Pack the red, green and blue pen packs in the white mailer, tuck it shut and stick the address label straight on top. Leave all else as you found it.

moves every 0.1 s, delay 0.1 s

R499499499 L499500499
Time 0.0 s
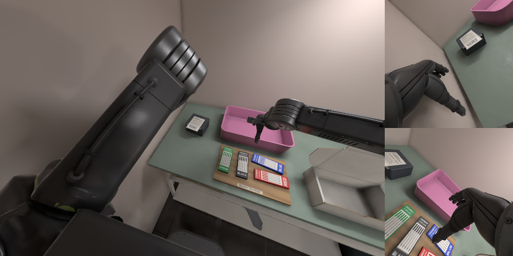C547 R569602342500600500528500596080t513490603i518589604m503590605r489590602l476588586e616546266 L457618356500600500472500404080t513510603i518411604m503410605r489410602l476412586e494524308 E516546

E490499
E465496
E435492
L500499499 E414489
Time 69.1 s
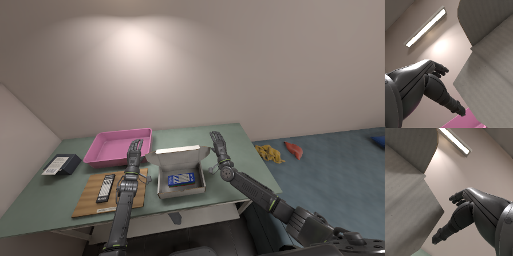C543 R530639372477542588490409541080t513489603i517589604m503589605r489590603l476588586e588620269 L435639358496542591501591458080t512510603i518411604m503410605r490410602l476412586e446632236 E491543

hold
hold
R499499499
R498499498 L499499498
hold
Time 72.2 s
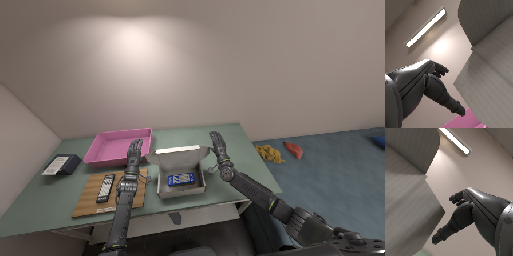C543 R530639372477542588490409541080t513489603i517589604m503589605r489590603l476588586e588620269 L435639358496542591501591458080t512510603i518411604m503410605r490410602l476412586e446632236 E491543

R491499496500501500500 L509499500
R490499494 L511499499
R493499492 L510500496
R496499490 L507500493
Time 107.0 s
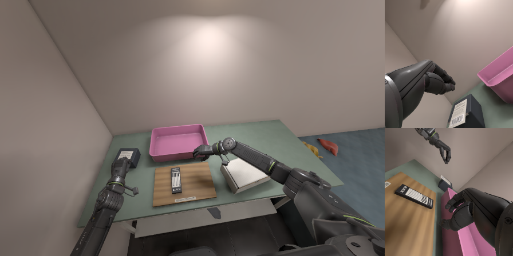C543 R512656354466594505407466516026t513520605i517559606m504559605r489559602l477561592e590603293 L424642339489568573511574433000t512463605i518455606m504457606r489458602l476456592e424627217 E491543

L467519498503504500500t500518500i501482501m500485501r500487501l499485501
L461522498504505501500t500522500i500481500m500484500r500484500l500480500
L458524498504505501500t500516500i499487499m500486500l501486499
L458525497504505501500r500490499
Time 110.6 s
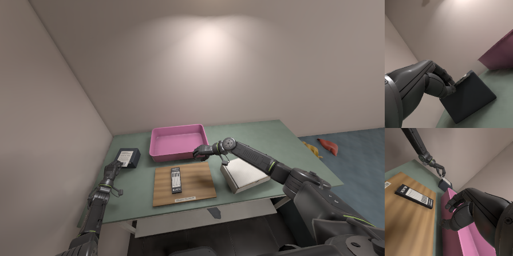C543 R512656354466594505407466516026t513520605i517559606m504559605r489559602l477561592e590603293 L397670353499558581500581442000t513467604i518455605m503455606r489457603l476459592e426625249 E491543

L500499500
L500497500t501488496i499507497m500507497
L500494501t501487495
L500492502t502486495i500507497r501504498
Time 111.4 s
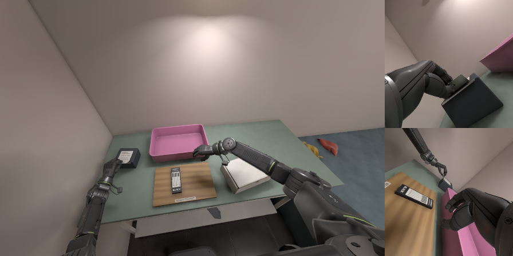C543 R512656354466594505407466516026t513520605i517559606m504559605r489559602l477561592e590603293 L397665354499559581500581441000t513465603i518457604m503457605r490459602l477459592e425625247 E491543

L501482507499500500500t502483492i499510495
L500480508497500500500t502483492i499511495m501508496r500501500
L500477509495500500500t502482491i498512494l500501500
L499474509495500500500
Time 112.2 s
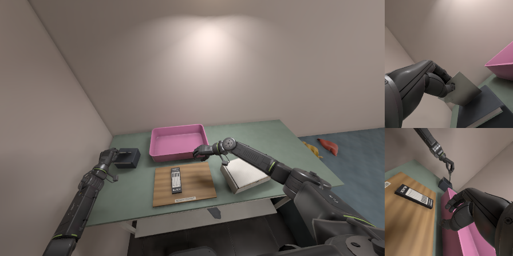C543 R512656354466594505407466516026t513520605i517559606m504559605r489559602l477561592e590603292 L397648359499567574500574433000t514464603i519456605m505457605r490462601l477461592e410619240 E491543

L503473464
L506483455
L505491464500500500500
L503496481
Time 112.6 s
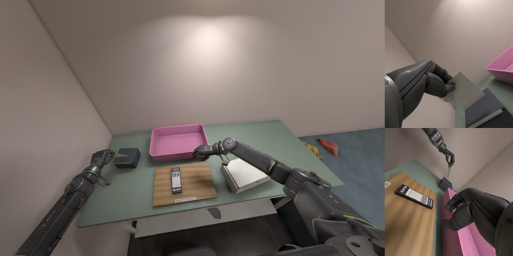C543 R512656354466594505407466516026t513520605i517559606m504559605r489559602l477561592e590603293 L399641347499570572501572430000t514464603i519456605m505457605r490462601l477461592e400613226 E491543

hold
hold
hold
L519498489500497500500
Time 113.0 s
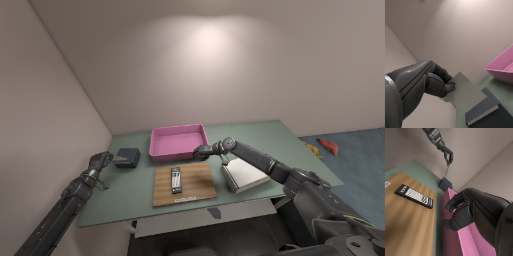C543 R512656354466594505407466516026t513520605i517559606m504559605r489559602l477561592e590603292 L399641345499569572501572431000t514464603i519456605m505457605r490462601l477461592e400614224 E491543

L539497481500494500500e510507482
L556497480500492500500
L563497487501491500500
L566499494501490500500
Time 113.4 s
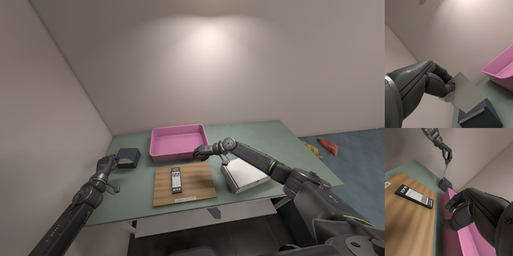C543 R512656354466594505407466516026t513520605i517559606m504559605r489559602l477561592e590603293 L414640340493570571507572431000t514464603i519456605m505457605r490462601l477461592e406618220 E491543

L567500496500490500500e546528504
L567500496500490500500e551526506
L566499495500491500500t501482492i498513494m499509495r500501499
L566499495501491500500
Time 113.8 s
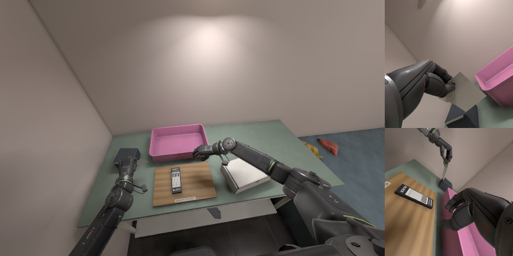C543 R512656354466594505407466516026t513520605i517559606m504559605r489559602l477561592e590603292 L437640339484570570516572432000t514464603i518456605m506457605r490462601l477461592e423627221 E491543

L566499495501491500500e558516509
L564501496503492501500i500515493e541510515
R499499500 L562503496506494502500e521505522
R492499503500499500500 L558506495510496503500e508502528
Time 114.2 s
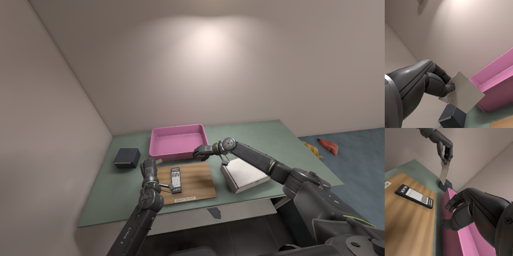C543 R511656354466594505407466516026t513520605i517559606m504559605r489559602l477561592e589603293 L460641338476567570521574436000t514464603i517456605m506458605r490463600l477461592e439632225 E491543

R484499507 L554507494513498504500e508501528
R480499509500498500500 L549507494514500505500e515501523
R481499509 L543507495513501504500i499514493m498509494e521501518
R488499506501499500500 L529505496509501503500
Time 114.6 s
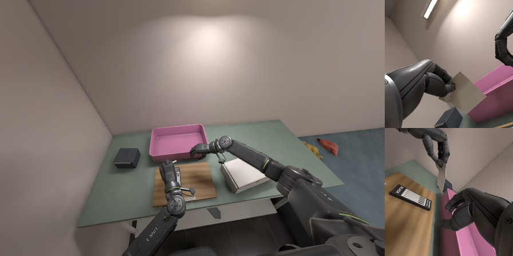C543 R506656357466594504407466514026t513520605i517559606m504559605r489559602l477561592e584603296 L478643336471554579518584450000t514464603i517456605m505458605r490463600l477461592e444632233 E491543

R494499502 L515502498
Li502516492m500507496
Lm500506497
L498500499
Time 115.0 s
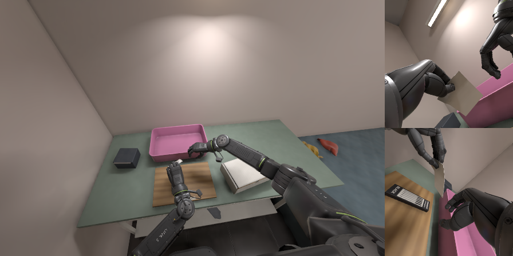C543 R505656358466594505407466513026t513520605i517559606m504559605r489559602l477561592e582603297 L482643336470550581517587453000t513464603i516456605m503458605r490463600l477461592e446632235 E491543

Li500515493
hold
R499499498
L498500499
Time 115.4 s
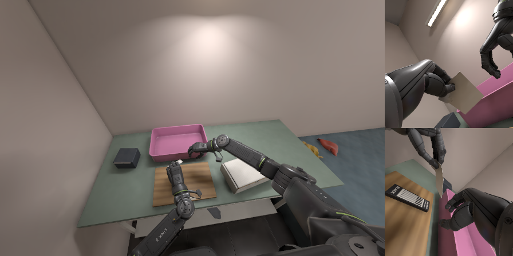C543 R505656358466594505407466513026t513520605i517559606m504559605r489559602l477561592e582603297 L482643336471550581517587453000t513464603i516456605m503458605r490463600l477461592e446632235 E491543

hold
R499499499
Lt500482491i500515492m501506497
hold
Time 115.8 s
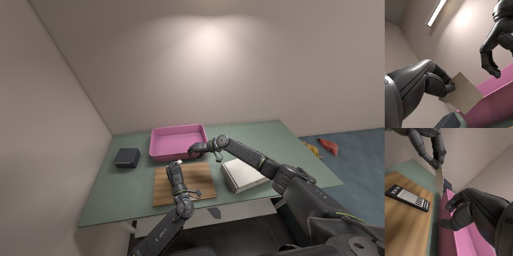C543 R504656358466594505407466513026t513520605i517559606m504559605r489559602l477561592e582603297 L481643336471550581517586453000t513464603i517456605m502458605r490463600l477461592e446632235 E491543

hold
B500498500
B499492500
B499484500
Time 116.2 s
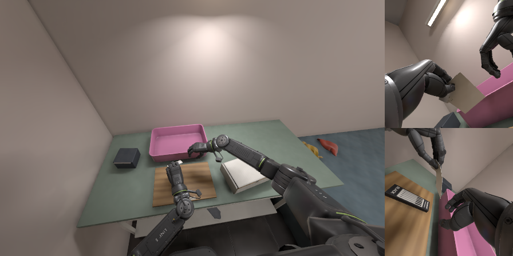C543 R505656358466594505407466513026t513520605i517559606m504559605r489559602l477561592e583603297 L482643337471550581517586453000t513464603i517457605m502458605r490463600l477461592e447632235 E491543

B498475500
B497467500
B496460499
B496453499
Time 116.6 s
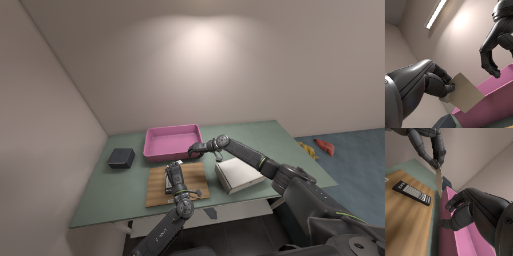C543 R505656358466594505407466514026t513520605i517559606m504559605r489559602l477561592e583603297 L482643336471550581517586453000t513464603i517457605m502458605r490463600l477461592e447632235 E491543

B496447499
Lt500482492i499514493 B496442500
B495439500
B495436500
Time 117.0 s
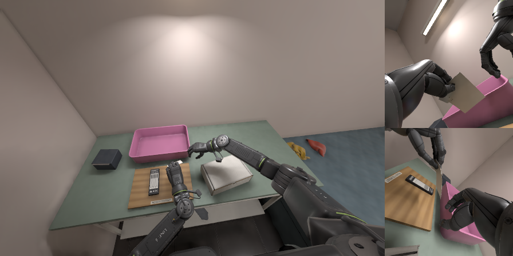C543 R505656358466594505407466514026t513520605i517559606m504559605r489559602l477561592e583603297 L481643336471550581517586453000t513465603i518457605m502457605r490463600l477461592e446632234 E491543

B495434499
B495434499
B495435499
Lt499482492i498513494m502508496 B495438499
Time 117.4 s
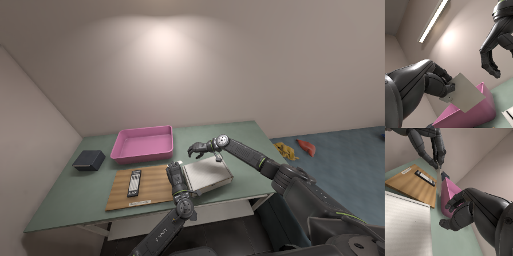C543 R504656358466594505407465513026t513520605i517559606m504559605r489559602l477561592e582603297 L481643336471550581517587453000t513465603i518457605m502457605r490463600l477461592e445632235 E491543

B495441499
B495445500
Li497512494m500509494 B496451500
B497458499
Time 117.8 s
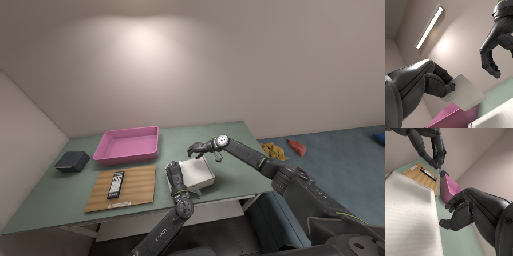C543 R504656358466594505407465513026t513520605i517559606m504559605r489559602l477561592e581603297 L481643336470550581517587453000t513465604i520458604m505457606r490463600l477461592e445632234 E491543

Lt500482492i496509495m499510494 B497465499
Lt501481491i495506497 B497472500
Li496508496 B498481500
R498499498 Lt504482492i498513494m503508496 B499490500
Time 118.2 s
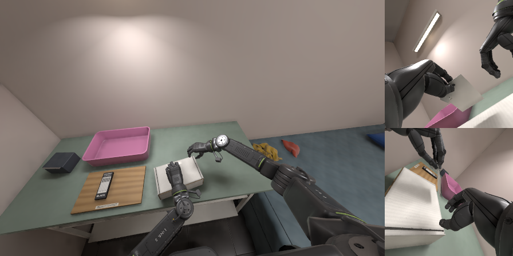C543 R503656358466594505407465513026t513520605i517559606m504559605r489559602l477561592e581603297 L480643336470550581517587453000t511465603i518457605m501457605r490463600l477461592e444632234 E491543

hold
hold
Li498512494m501510494
hold
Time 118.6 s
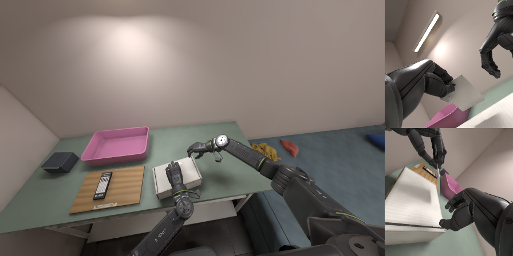C543 R504656358466594505407466513026t513520605i517559606m504559605r489559602l477561592e583603297 L481643336471550581517586453000t511465604i517457605m503457606r490463600l477461592e446632235 E491543

Li499513493
Li502515492m503507496
hold
Li499514493m502508496
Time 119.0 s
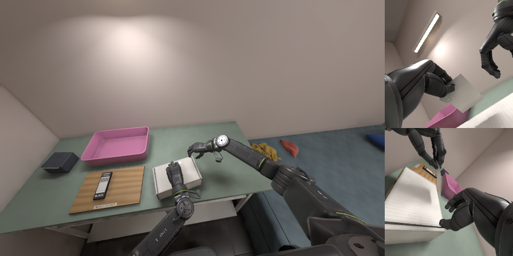C543 R504656358466594505407466513026t513520605i517559606m504559605r489559602l477561592e582603297 L481643336471550581517587453000t512465604i518458604m503457605r490463600l477461592e446632235 E491543

hold
Li498512494m501510495
hold
hold
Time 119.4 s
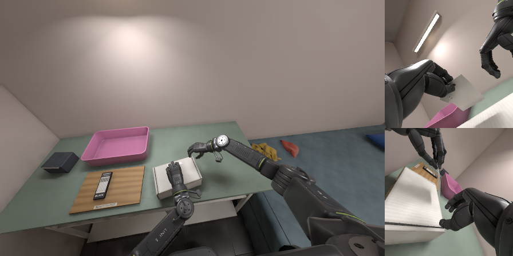C543 R504656358466594505407466513026t513520605i517559606m504559605r489559602l477561592e582603297 L481643336471550581517586453000t512465604i520458604m504457606r490463600l477461592e446632235 E491543

L499508501
L499516503
L499520504i496511494m499510493
L500519502
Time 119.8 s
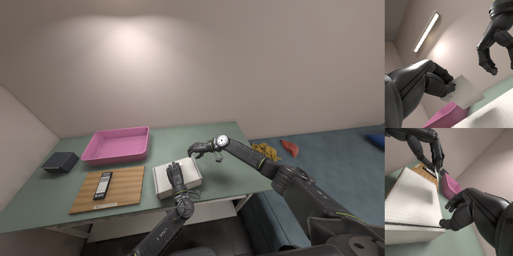C543 R504656358466594505407466513026t513520605i517559606m504559605r489559602l477561592e582603297 L481648338470550581517587453000t513465604i521458604m503457606r490463600l477461592e447632236 E491543

L501517498
R498499498 L501516494t503480491i494508496m503508496
R488501496500499496500 L502515491
R476504493499497492500 L503515489t504480491i496510494m502509495
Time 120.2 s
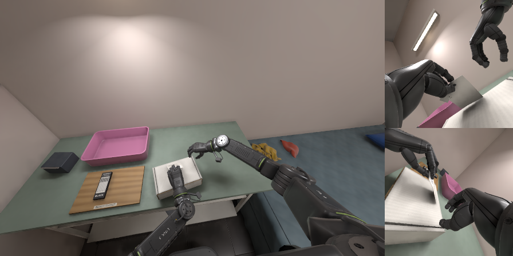C543 R503656357467594505407466513026t513520605i517559606m504559605r489559602l477561592e582603297 L481654337471550581517587453000t511465604i518458604m503457605r490463600l477461592e447632237 E491543

R464507491499496488500 L503515489i499513493m501510494
R457509489499495486500 L503516489
R453510488499495484500 L502515490
R453509488499495484500 L502514491
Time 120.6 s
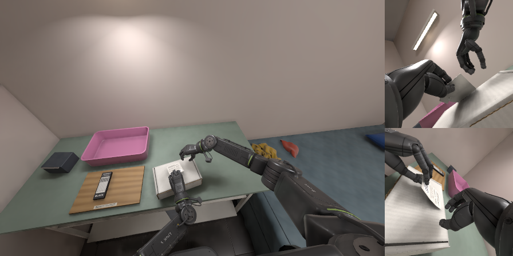C543 R490660354482598502402482508026t513520605i517559606m504559605r489559602l477561592e571601303 L483659333470550581517587453000t512465604i516457604m501458605r490463600l477461592e449632236 E491543

R458508490499496486500 L502513493
R467506491500496488500 L501512495
R480503494 L501508497
R491501496
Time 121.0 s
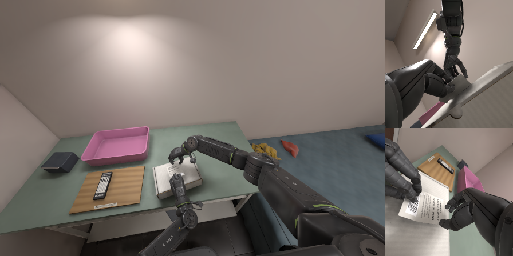C543 R479663351497600500400497503026t513520605i517559606m504559605r489559602l477561592e558599307 L484664331471550581517587453000t512465604i516457604m502458604r490463600l477461592e451632236 E491543

Li500514493m503508496
R500499499500500500500
hold
hold
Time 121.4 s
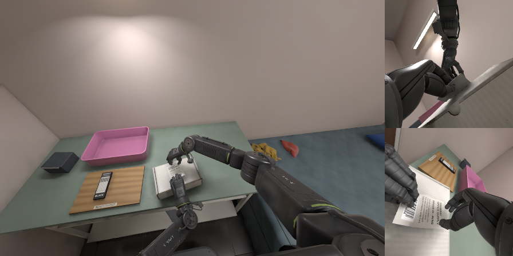C543 R478663351497600500400497503026t513520605i517559606m504559605r489559602l477561592e557599307 L484664331471550581517587453000t513466604i517458604m506458605r490462601l477461592e450632236 E491543

hold
hold
hold
L501499499t502480491i499513494r501502499
hold
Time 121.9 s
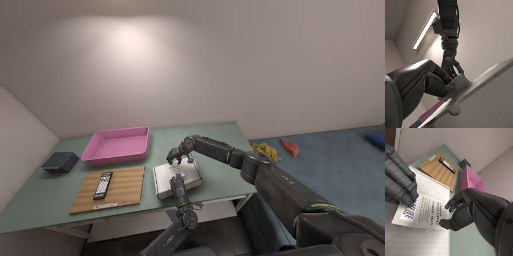C543 R478663351497600500400497503026t513520605i517559606m504559605r489559602l477561592e557599307 L484664331471550581517586453000t513466604i518458604m507458605r490462601l477461592e451632236 E491543

hold
hold
L499500499500502500500
L499500499500504500500m497509495
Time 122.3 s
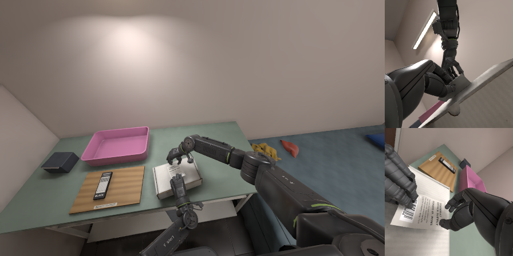C543 R478663351497600500400497503026t513520605i517559606m504559605r489559602l477561592e557599307 L484664331471550581517586453000t513466604i518458604m507458605r491463600l477461592e450632236 E491543

L499500498500505500500
L499499499500505500500
L499499499500506500500m499507496r500502498
L499499499500506500500
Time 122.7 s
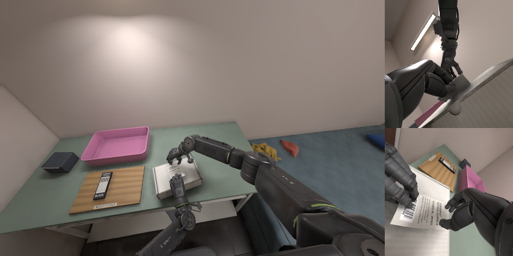C543 R478663351497600500400497503026t513520605i517559606m504559605r489559602l477561592e557599307 L484664331476550583514586451000t513466604i518458605m504459605r491463600l477461592e447632235 E491543

hold
Lt503480491m501505497r500501500
hold
hold
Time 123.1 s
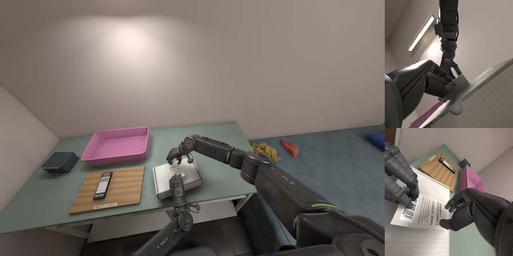C543 R478663351497600500400497503026t513520605i517559606m504559605r489559602l477561592e557599307 L484664331479550584512586451000t513466604i518458605m502459604r491464600l477461592e445632235 E491543

L498500498
L496500498
L495500498
L495499498m502505498r500502499
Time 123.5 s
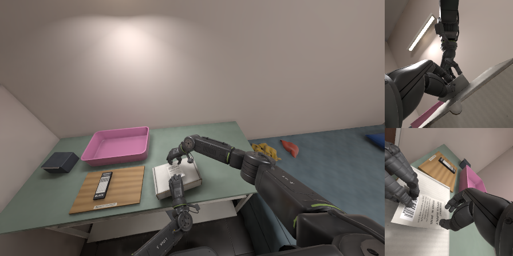C543 R478663351497600500400497503026t513520605i517559606m504559605r489559602l477561592e557599307 L483664331479550584512586451000t513466604i518458605m502459605r490464600l477461592e444632235 E491543

L495499497
L495500497
L496500498m501506496r501503498
hold
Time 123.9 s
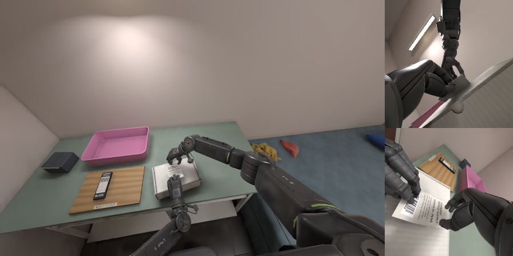C543 R478663351497600500400497503026t513520605i517559606m504559605r489559602l477561592e557599307 L481664330479550584512586451000t513466604i518458605m504458605r490464600l477461592e443632234 E491543

hold
hold
R495505496
R491511494500501500500e490502499
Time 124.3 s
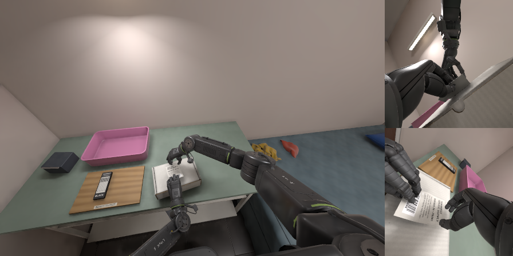C543 R478663351497600500400497503026t513520605i517559606m504559605r489559602l477561592e556599307 L481664330479550584512586451000t513466604i518458605m504458605r490464600l477461592e443632234 E491543

R490514494 L499499499
R493512496500501500500 L498499499
R496509497500501500500
R498508497
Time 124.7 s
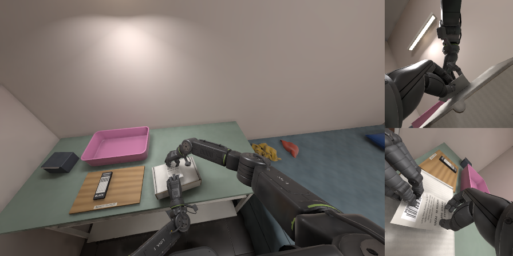C543 R475667349497600500400497505026t513520605i517559606m504559605r489559602l477561592e553600306 L481664330479550584512586451000t513466604i518458605m504458605r490464599l477461592e443632234 E491543

R500505498
hold
Lt503480491i498514493m500507497r499496502
hold
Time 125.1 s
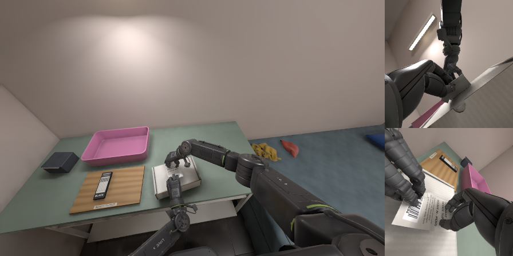C543 R475668350498600500400498505026t513520605i517559606m504559605r489559602l477561592e552600306 L481664331479550584512586451000t513466604i518458605m505458605r491465599l477461592e443632234 E491543

hold
Lt502490496i500507497m500504498r500501500
Ri501500499 Lt501500500i501500500m500500499r501503499
Lt500501500i501499500m500499500r501502499l500499500
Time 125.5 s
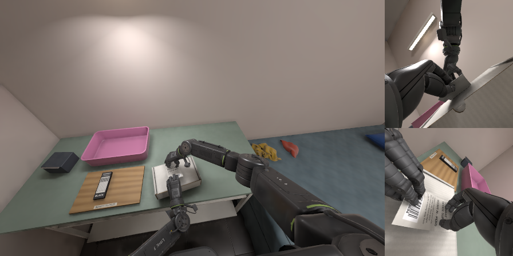C543 R475668350498600500400498505026t513520605i518559605m504559605r489559602l477561592e552600306 L481664331479550584512586451000t513466604i518457605m505458605r490464600l477461592e443632234 E491543

Lt500501500i500498500m500498500r500499499l500498500
Lt500502500i500498500m500497500r500498499l500497500
Lt500502500i500497500m500497500r500497500l500497500
Rt500501499 Lt500509500i500491500m500491500r500490501l499490500
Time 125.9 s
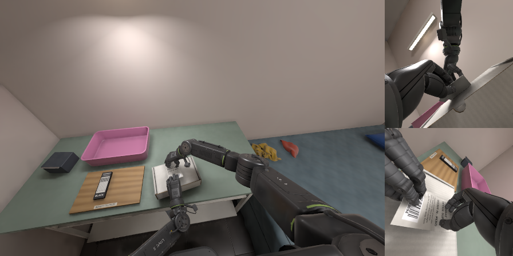C543 R475668350498600500400498505026t513520605i518559605m504559605r489559602l477561592e552600306 L481664331479550584512586451001t513469604i518455605m505455605r491462599l477458592e443632234 E491543

Lt500510499m499491500r499485503l499488500
Rt500501500i499500501 Lt499509499
R500501499t500501500i499501500 Lt499506500i500497501r499491502l500493500
Rt500509498i499496499m500498499 Lm499499500
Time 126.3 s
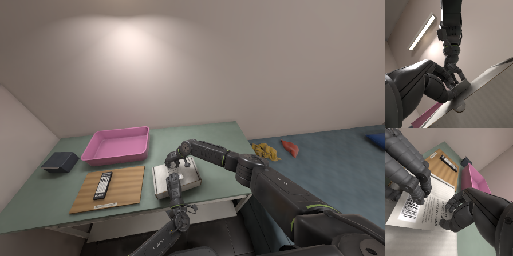C543 R475668349498600500400498505026t513520604i518559605m504558605r489559602l477561592e552600306 L481664331479550584512586451020t513479604i518446605m504446605r490448602l476446592e443632234 E491543

Rt501517496i500492498m500496499
Rt501518495i500492498m500496499 L500500498t499500500
Rt501509498i500495499 Lt500498500
Rt499486504i500506502m499504502
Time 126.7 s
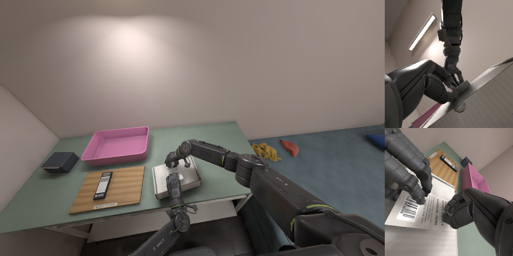C543 R475669349497600500400497505004t514536600i517551603m504555604r489559602l477561592e552600306 L481664330479550584512586451022t513480604i518446606m503446605r489446602l476444592e443632234 E491543

Ri500508502m499505502 Lt500497500
Rm499506502
Rt499491501m500505501 Lt500498500
Rt499492501m500504501 Lt500498500
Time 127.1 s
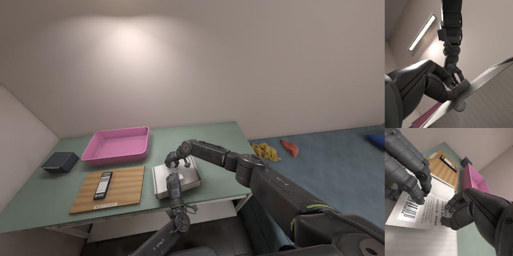C543 R475669350497600500400497505022t513524604i517559605m503559605r489559602l477561592e552600306 L481664330479550584512586451019t513477604i518446606m503446605r489446602l476444592e443632234 E491543

Rt499492501
Rt499493501 L501499497
Rt499493501 L503497492
L506497483
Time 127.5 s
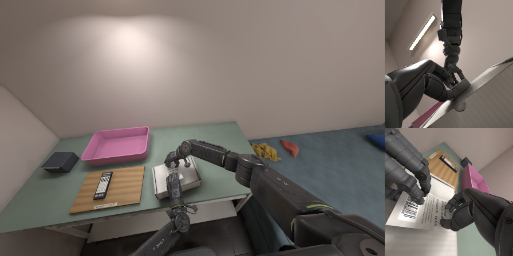C543 R474668350497600500400497505027t513520604i517559605m503560605r489559602l477561592e552600306 L481664330479550584512586451018t513476604i518446606m503446605r489446602l476444592e443632234 E491543

Rm500501501 L509497473
Rm500499500 L512500467498499499500t499499500
Rt495499500m500498500 L513505468492498497500
L512512475486496496500
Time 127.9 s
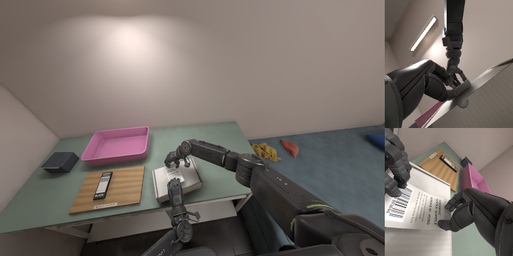C543 R475668350498600500400498505030t514517605i517559605m503561606r489559602l477561592e552600306 L485664321479553582513585448017t513476605i518446606m503446605r489446602l476444592e443632227 E491543

Rt496500500m501498499 L511516483481495495500
Rt496500500m500499499 L509519489480495494500
Rt495501500 L508523492481495494500
R501502497t495501500 L505523497486496496500
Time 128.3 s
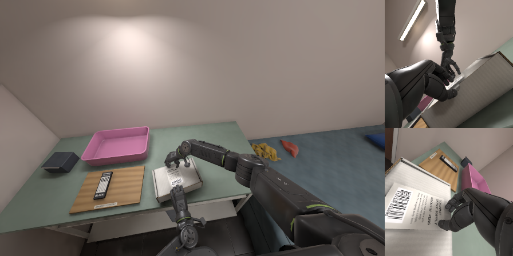C543 R474668350498600500400498505029t514517605i517559605m503559605r489559602l477561592e552600307 L488671315479572567522570432017t512476605i518446606m503446605r489445602l476444592e448632222 E491543

R502502491t495502500 L501522501
R503502485 L498518504496499499500
R505502482 Lm500506500
R506502483t501501500 Li500506499m500509499r501505499
